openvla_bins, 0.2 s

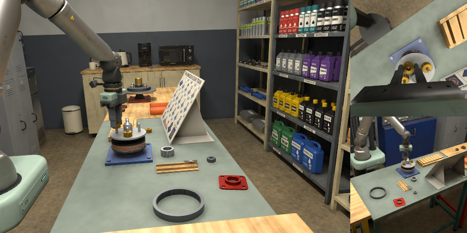R -220 24 1050, 3 96 27, 33 -26 91, 30. Base. Camera 1247, -3 -96 -26

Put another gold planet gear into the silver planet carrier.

128 141 132 128 128 128 0 128 128 128
